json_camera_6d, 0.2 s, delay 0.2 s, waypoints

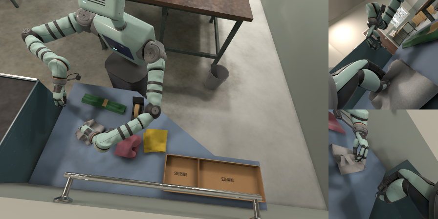R -546 -32 806, -21 59 78, -9 78 -61, 5, tips 13 31 104, 18 48 105, 3 48 105. L -437 118 834, -48 17 86, 73 63 29, 0, tips 14 -36 103, 18 -49 104, 3 -48 105. Base. Camera 875, 11 -43 -90
{"right": {"position": [-0.546, -0.032, 0.806], "rotation": [0.974, 0.197, 0.111, -0.088, 0.784, -0.614], "gripper": 0.005, "thumb": [0.013, 0.031, 0.104], "index": [0.018, 0.048, 0.105], "middle": [0.003, 0.048, 0.105]}, "left": {"position": [-0.437, 0.118, 0.834], "rotation": [0.489, -0.761, 0.425, 0.726, 0.626, 0.286], "gripper": 0.000, "thumb": [0.014, -0.036, 0.103], "index": [0.018, -0.049, 0.104], "middle": [0.003, -0.048, 0.105]}, "base": [0.000, 0.000, 0.000]}

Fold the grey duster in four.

{"right": {"position": [-0.545, -0.032, 0.806], "rotation": [0.974, 0.200, 0.109, -0.092, 0.786, -0.612], "gripper": 0.005, "thumb": [0.013, 0.030, 0.104], "index": [0.018, 0.049, 0.106], "middle": [0.003, 0.049, 0.105]}, "left": {"position": [-0.436, 0.120, 0.838], "rotation": [0.490, -0.761, 0.425, 0.731, 0.624, 0.275], "gripper": 0.000, "thumb": [0.014, -0.047, 0.098], "index": [0.017, -0.041, 0.101], "middle": [0.004, -0.046, 0.103]}, "base": [0.000, 0.000, 0.000]}
